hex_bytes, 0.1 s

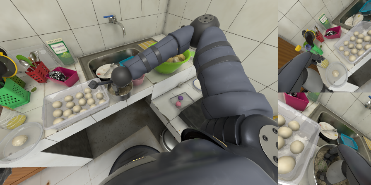R -128 418 335, -6 100 -2, -38 -1 92, 24, tips 21 27 125, 21 68 126, 4 65 126, -9 38 59, -21 38 54. L -431 213 29, 0 100 0, 41 0 -91, 96, tips 15 12 123, 21 -106 124, 4 -106 125, -13 -107 122, -28 -104 102. Head -24 52. Camera 636, 0 79 62, 100 0 0

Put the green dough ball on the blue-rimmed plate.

7F97FE7BE8047F87FEC55800800800800800800800800800800800800800800800800800800800800800000800800800800800800800800800800800800800800800800800
